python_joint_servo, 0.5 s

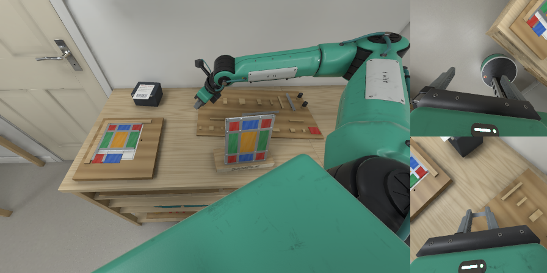R joints 101 62 -109 117 -106 53 33, 595 -261 109, 45 23 -87, 48 -88 1, 31. L joints 126 83 -100 127 110 -108 47, 384 401 274, 0 0 -100, 0 -100 0, 110. Torso joints 586. Base. Head -28 52. Camera 120 -35 550, 54 -29 -79, -47 -88 0
right.servo_j([1.768, 1.080, -1.909, 2.049, -1.857, 0.926, 0.577])
right.gripper.move(0.031)
left.servo_j([2.207, 1.445, -1.746, 2.218, 1.918, -1.881, 0.820])
left.gripper.move(0.110)
torso.move(0.586)
base.move(0.000, 0.000, 0.000)
head.move(-0.489, 0.904)

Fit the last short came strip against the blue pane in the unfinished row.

right.servo_j([1.744, 0.827, -1.872, 2.076, -1.885, 0.930, 0.688])
right.gripper.move(0.021)
left.servo_j([2.208, 1.445, -1.745, 2.216, 1.921, -1.883, 0.820])
torso.move(0.584)
